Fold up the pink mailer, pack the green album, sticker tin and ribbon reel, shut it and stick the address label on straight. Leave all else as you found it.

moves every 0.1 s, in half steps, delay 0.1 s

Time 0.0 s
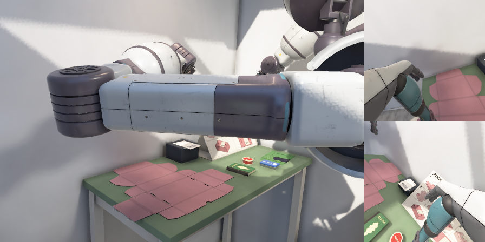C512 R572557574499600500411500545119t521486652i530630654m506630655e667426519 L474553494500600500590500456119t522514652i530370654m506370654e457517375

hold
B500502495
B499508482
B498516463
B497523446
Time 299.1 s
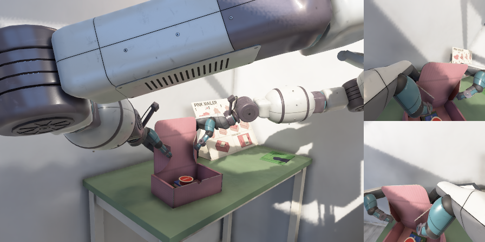C512 R511574508444567451434499575032t520520653i530573655m506572655e673526516 L485577488563567540553501415031t520480653i530427655m506429655e455507335

R495502497500526500500t504539489i499476489m500490495 L501500504500476500500t504462489i499523490m501512493
R496500499500528500500t502526491e498556465 L499500504500470500500t502473492m501508496
R498500499502524501500t502525491i499478490m500492497 L499500502502476499500t502477492i500520491m500511496
Rt503525491i498477490m501491497 Lt503476492m500512496
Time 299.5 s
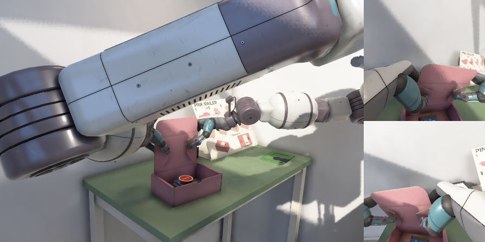C512 R510575508437567461448500585003t521540650i530563652m506566651e674537510 L485577489555567549566500425004t521460650i527437651m507435651e461521330

R496498501t504526491i498475490m501488496 Lt504475491i501521491m501514495
L501502504500498500500t505473490
Rt504526491i499480491m500490496 Lt504474491i500519491
Rt503522493i499484492m500493496 Lt503476492i499516492
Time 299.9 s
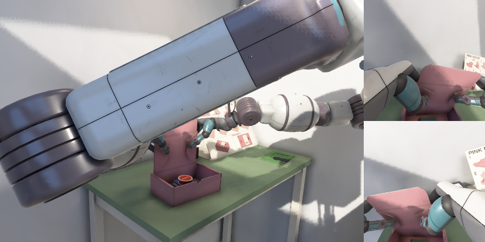C512 R510574509434567465452499588003t520538651i530560653m506564653e674540508 L484577489552567553570501429003t521461651i530439652m507436653e463525328

Rt503517495i499488494m500494497 Lt503479494i499514494m499511495
R498502494499498498500t502510498i501492497m501497498 L504500501500502500500t502487497i500509497m499507497
R499502496499490498500t501503500i502497500m500499500 L504500501500510500500t501497499i501502499m500502499
R499502498500482500500t501500500i501500500m500501500 L504502501500518500500t501500500i501500500m502500500
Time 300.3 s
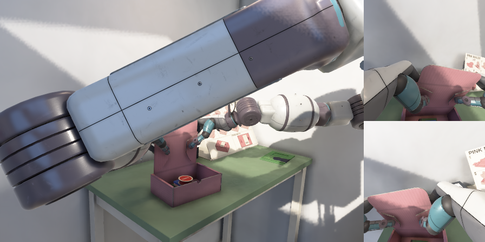C512 R510574509434567465452499588004t519538652i528561653m506564653e674539508 L485577489552567553570501429004t520462651i528439653m506436654e463525328

R500502500500476500500i500500499 L502502501500524500500i500499499m501499499
R502504501500476500500t501500500i500504501m500501500 L500502500498524501500t501500500e462410534
R502502501499480498500t501500499i500503500m500502500 L498500499498520501500i500499500m500498500
R505502503499482498500t501498499i500505499m500504500 L494500495498518501500t500503499i500496500m501496500
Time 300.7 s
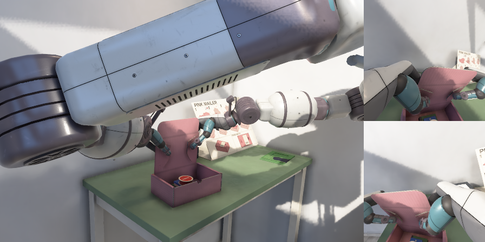C512 R510574508440567456440499580007t519535652i529560654m506565653e674532513 L486577489559567545559502420007t520464652i529437652m507436653e457513333

R505500503501484498500t501494500i501515500m500511501 L494502495498516501500t500507500i500486501m500489501e483448526
R505498503502484499500t501491501i501518496m500516501 L493498496498516501500t500511501i500479501m499483501
R504498501501480498500t502488501i502530496m500516501 L495498497497520503500t501514501i501476501m499483501
R505498503505472494500t502486501i501524499m500514501e477424541 L495496497496528507500t502516501m499484501
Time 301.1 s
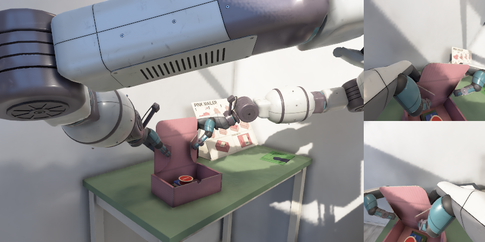C512 R511575508446568450431499573026t520529652i529574653m506576654e673524517 L485578488564567537550501413027t520471652i529423653m507424654e454503338

R504496505508466493500t501485500i500513502m500512500 L497498497497534509500t502515500m499489500
R505498509510464493500t501488500i500501503m500508500 L494498495497536511500i500498501
R506498506510464493500t500494500i500497502 L494498495495536512500t500502500i500499501
R506496505510464493500t500504500 L495496497498534513500t499495500m500499500
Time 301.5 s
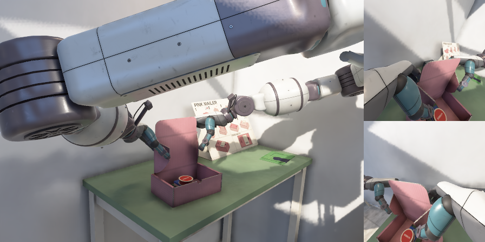C512 R513575508460572443418499557063t522511653i530596653m506592654e668510525 L484577486566572522530501405062t522490653i530407654m506408654e456510339

R506496505512464492500t499507500 L493496498498534513500t499493501e500500535
R504498505513466494500 L493500496498534513500
R504498507511466495500 L491496499498534513500
R502498508511466497500t500502500 L491498499500532513500t500498500
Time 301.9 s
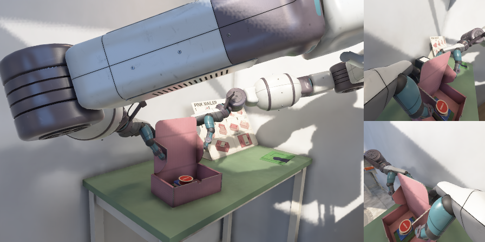C512 R515575509478578442406499535058t521515653i530594654m506593654e663509526 L483577484562578505506501400057t521484653i530407655m506407654e456511346

R502498508510466497500e468500504 L492498500499532511500
R503498510506468498500t500502500 L490500501500532506500t500498500
R510490518501474498500t500503500 L480492498499528502500t500497500
R523478533499486498500 L457482484t500497500e498486513
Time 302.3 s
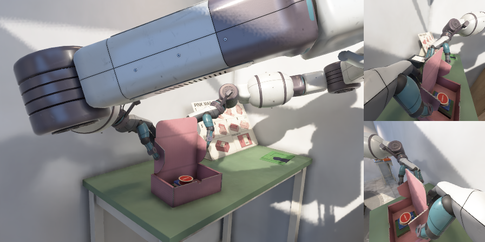C512 R516574511492582444401499512056t521517653i530594654m506593654e657510527 L481577484556583492483501401055t521482653i530407655m506407654e457511354

R537462547500496500500t500503500 L443470471501506504500t500497500e489476485
R545454551t500503500 L447468458507506510500t500497500e488476462
R539450538503506497500t500503500 L469484453514510519500e491486450
R522434525511516495500 L489498455518514524500e493490442
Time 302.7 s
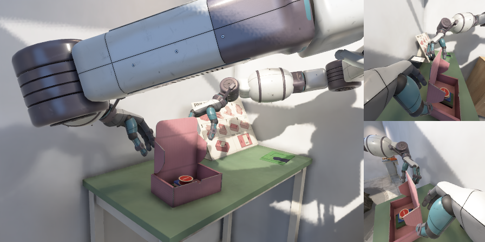C512 R523568519496583444400499506053t522520653i530594654m506593654e660507527 L471572479552584488475502403052t522479653i530407655m506407654e456508353

R507422508516524491500 L505506463521516527500e495492443
R496426493518528490500 L516516462521516529500
R489426485520530490500 L516514464521516529500
R486426481520530490500 L516512464521516529500
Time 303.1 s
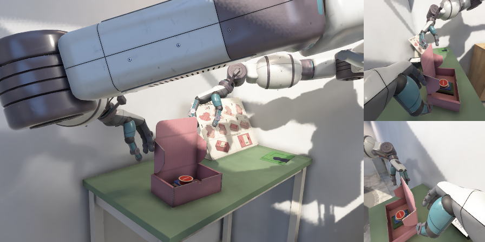C512 R525554522493588452402503521051t522522653i530594654m506593654e667496529 L470573471535594497464510407051t522478653i530407655m506407654e455506341

R483432478520530490500 L518516463521516529500
R475444474520530490500 L518516463523516528500
R465458469520530490500 L518516463523518528500
R456474465520530490500e435478512 L516518464521518529500e506494444
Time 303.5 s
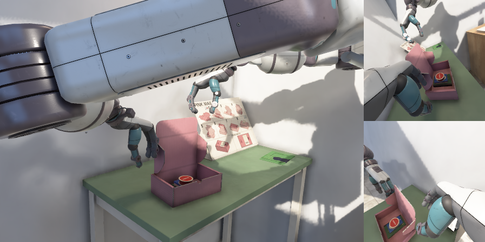C512 R522541518491594466409506542051t522522653i530594654m506593654e666487531 L473576464515598509451515414051t522478653i530407655m506407654e455506329

R448486459522530489500 L516516464521516529500
R442496455521530487500 L516516464521516529500
R439504450521530487500 L517518461521516527500
R437502450522530489500 L516518464523516527500
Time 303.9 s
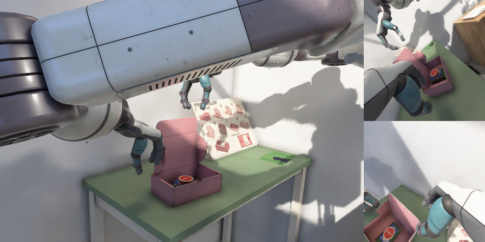C512 R512538511492598481421505561051t522522653i530594654m506593654e650484533 L475580457496597523438516423051t522478653i530407655m506407654e457506317

R439504450522530489500e369492490 L516518462523516528500
R439506450522530489500e363490483 L516518462521516529500
R449504457518524490500e381492480 L516518462521516529500
R471506473 L518522463521516529500
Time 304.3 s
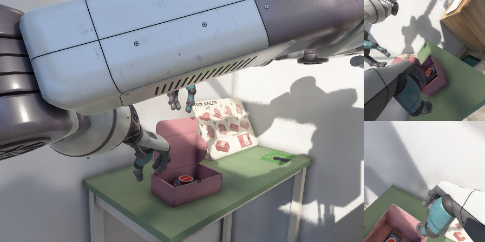C512 R500538502496600496436500577051t522522653i530594654m506593654e625483532 L478583450481590540427514433050t522478653i530407655m506407654e460506306

L516520464521516529500
L517518466521516529500
L518520463521516529500
L514522462523516528500
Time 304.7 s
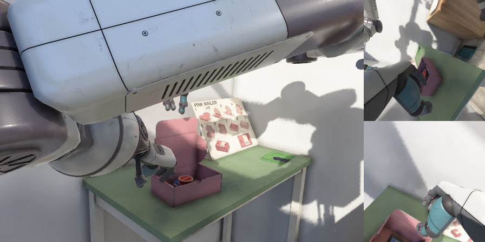C512 R496539499499600501440499580051t522522653i530594654m506593654e617483530 L480586443469577555418507444050t522478653i530407655m506407654e463505296

L509518468520514523500
L503510482510508514500
hold
hold
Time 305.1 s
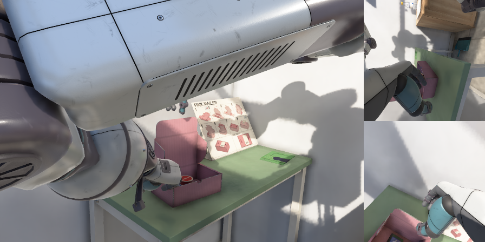C512 R496539499499600501440499580051t522522653i530594654m506593654e617483530 L482589438463564567412500452050t522478653i530407655m506407654e466505289

hold
hold
hold
hold
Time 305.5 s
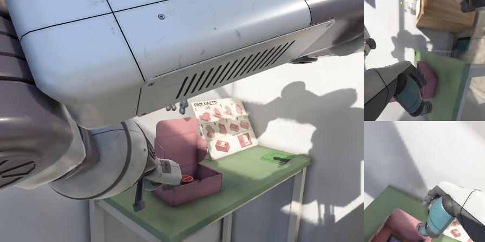C512 R497539499499600501440499580051t522522653i530594654m506593654e617483530 L482589438463564567412500452050t522478653i530407655m506407654e466505289

L501500498
hold
hold
hold
